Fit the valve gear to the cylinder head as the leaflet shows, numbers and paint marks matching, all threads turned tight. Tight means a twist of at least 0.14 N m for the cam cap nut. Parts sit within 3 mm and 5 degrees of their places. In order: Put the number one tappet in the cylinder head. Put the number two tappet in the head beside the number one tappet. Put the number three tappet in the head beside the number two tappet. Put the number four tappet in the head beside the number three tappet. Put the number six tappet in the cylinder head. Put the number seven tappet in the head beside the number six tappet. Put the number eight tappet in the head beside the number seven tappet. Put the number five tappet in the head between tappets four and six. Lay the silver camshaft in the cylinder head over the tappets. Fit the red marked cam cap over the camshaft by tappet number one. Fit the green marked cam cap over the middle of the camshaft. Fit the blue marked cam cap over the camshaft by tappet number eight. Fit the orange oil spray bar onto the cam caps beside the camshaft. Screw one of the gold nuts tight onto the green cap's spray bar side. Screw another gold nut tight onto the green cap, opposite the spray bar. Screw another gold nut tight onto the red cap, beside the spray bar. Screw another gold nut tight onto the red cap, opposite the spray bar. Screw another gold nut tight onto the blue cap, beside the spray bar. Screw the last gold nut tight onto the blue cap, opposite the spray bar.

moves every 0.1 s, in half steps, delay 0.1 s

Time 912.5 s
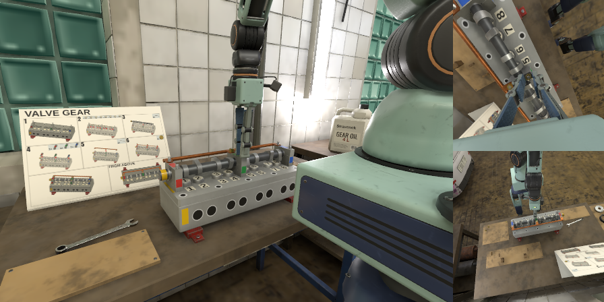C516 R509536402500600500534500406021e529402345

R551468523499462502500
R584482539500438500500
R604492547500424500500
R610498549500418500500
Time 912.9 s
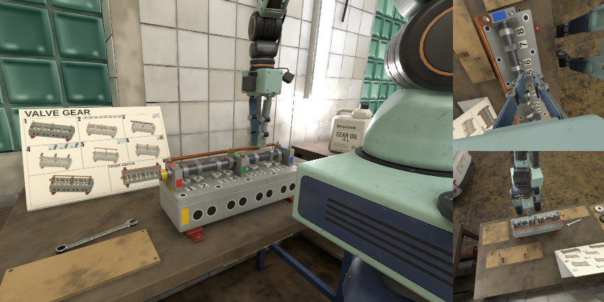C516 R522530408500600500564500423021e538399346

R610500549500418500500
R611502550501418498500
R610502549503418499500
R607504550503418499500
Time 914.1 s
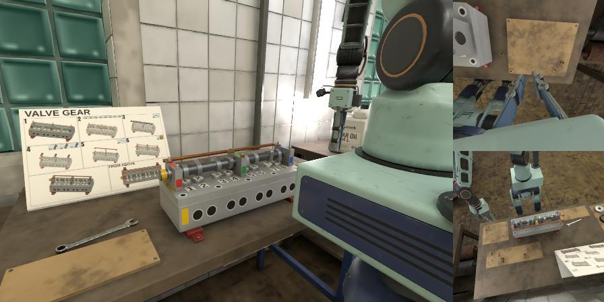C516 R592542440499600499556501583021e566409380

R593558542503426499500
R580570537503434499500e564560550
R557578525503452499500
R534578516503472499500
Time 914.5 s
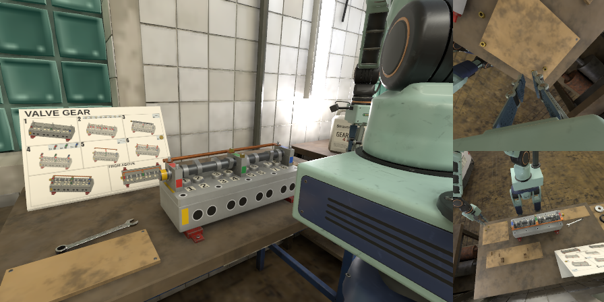C516 R611556448499600499507501600021e582421392

R516560509501486498500
R505542504501494498500
R499526502
R500512500503500499500
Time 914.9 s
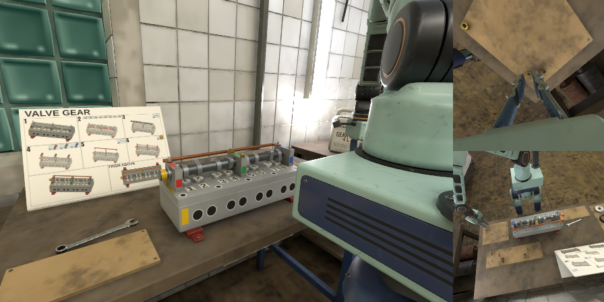C516 R615568450500600499497501600021e588431399

R500504500
hold
hold
hold
R497510501500498500500
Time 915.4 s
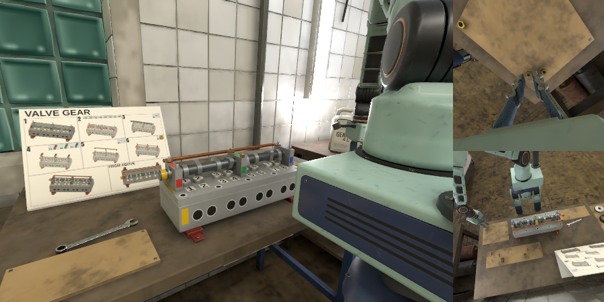C516 R615569450500600500497500600021e588432399

R497520501500496500500
R500522500500496500500
R500518500
R500512500
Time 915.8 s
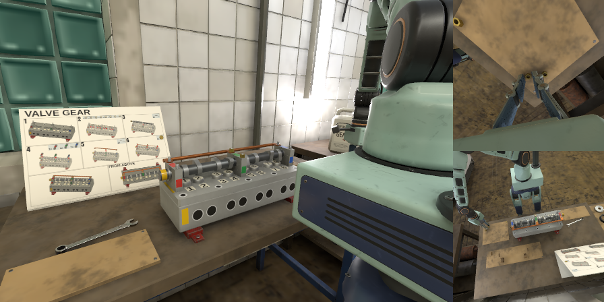C516 R614572450500600500495500600021e589434400

R500506500500500500487
hold
hold
hold
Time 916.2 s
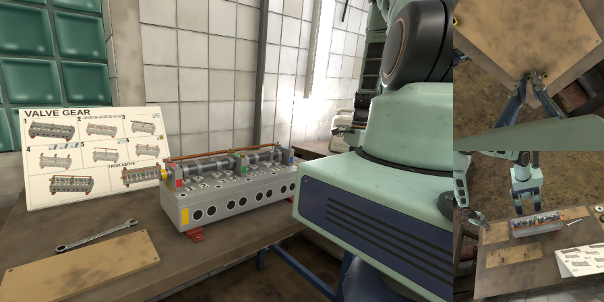C516 R614574450500600500495500600013e589435401

R500496500
R500476500
R496450498500498500500
R483418493500492500500
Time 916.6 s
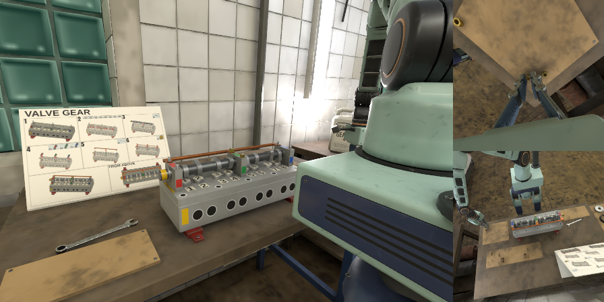C516 R614570450500600500495500600013e589433400

R467398486500488500500
R444398477498480499500
R424410469497470501500
R407428462497464501500
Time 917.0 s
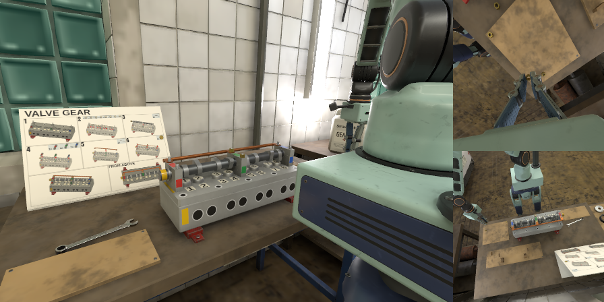C516 R605550446500600501482499598013e583419390

R396442458497460501500
R391454455498458499500
R387458454497456501500e452460444
R387464454497456501500
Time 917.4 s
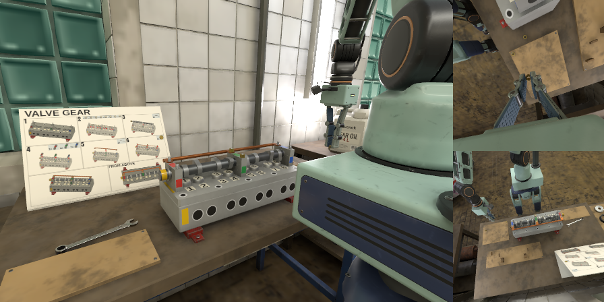C516 R583537437501600501454500589013e573406376

R385470455499456502500
R387478454499456502500
R383484452497456501500
R381490453497456501500
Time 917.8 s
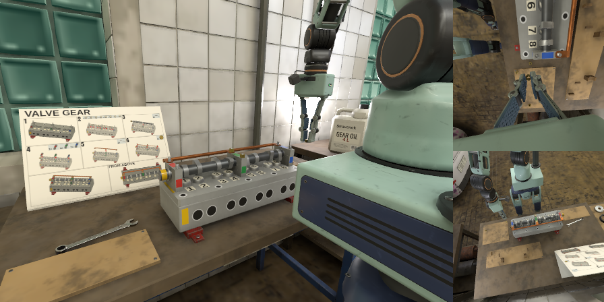C516 R558531427500600501427500569013e565400364

R381496453497456501500
R383500454499458502500
R382502451499456502500
R383500454499458502500
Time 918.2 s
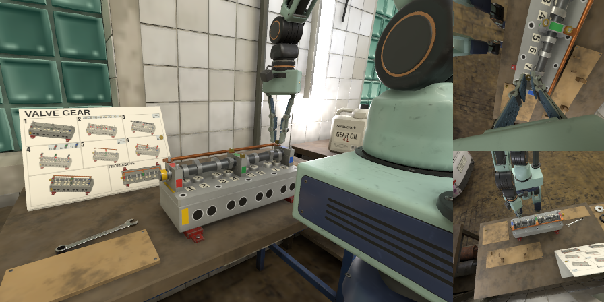C516 R532530416501600500409501541013e558398359

R383500454499458502500
R383500454499458502500
R383500452499458502500
R385500453499456502500
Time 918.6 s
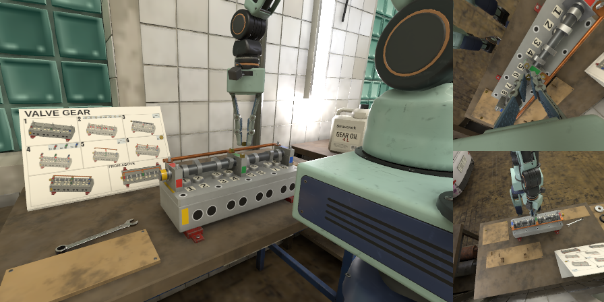C516 R507530406501600500401501510013e551399359

R383500454499456502500
R383500454499458502500
R383500454499458502500
R395500457499462502500
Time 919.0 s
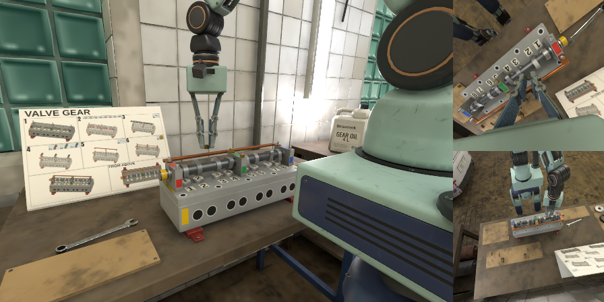C516 R484530397501600500402501482013e542403363

R409500463499466502500
R433504473501476503500
R455508484501484503500
R477510493499492502500
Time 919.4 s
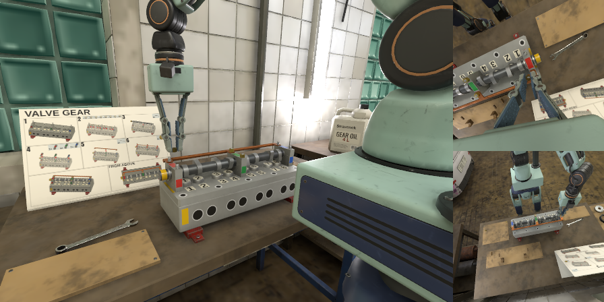C516 R463531388500600500410500456013e532408366

R494510498
hold
hold
hold
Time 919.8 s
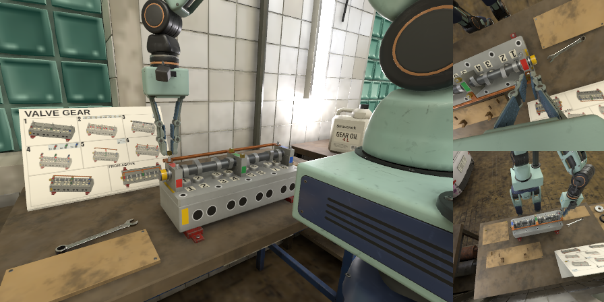C516 R461532387500600500411500454013e530409368

R500504500
R500508500
R501510498
R501512498
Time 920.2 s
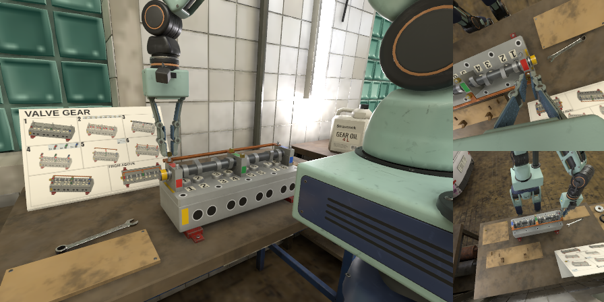C516 R461533387500600500411500455013e529410368

R501512498
R500512500
hold
R500500500
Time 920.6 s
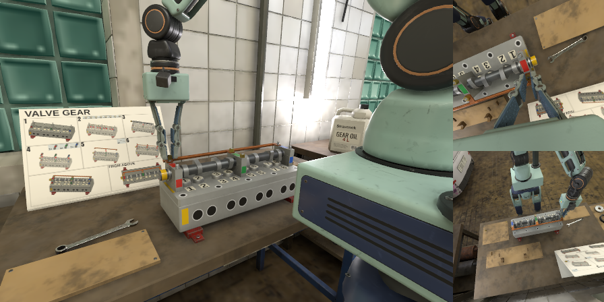C516 R462535387500600500411500455013e528410368

hold
hold
hold
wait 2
R500500500500548500500
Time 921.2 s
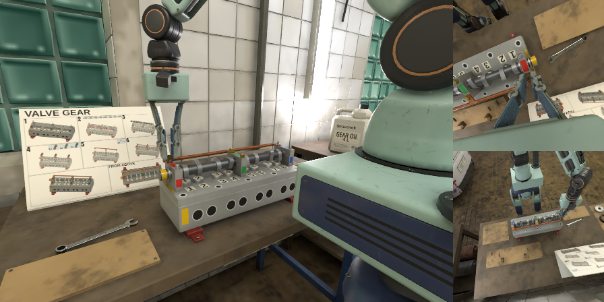C516 R462535387500600500411500455013e529410368

R500500500500596500500
R500500500501614498500
R500500500501614498500
R500500500500614500500
